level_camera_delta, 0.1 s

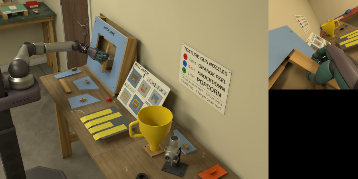R -192 1068 2184, 93 32 19, 25 -15 -96, 33, tips 15 22 124, 21 70 125, 4 70 125, -12 70 122, -28 67 110. Base. Camera 1334, 0 53 85, 100 -1 0

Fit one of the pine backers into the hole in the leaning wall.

R505500502501502500485t500521495i499488497m500494498r500495499l500500500 B500500500
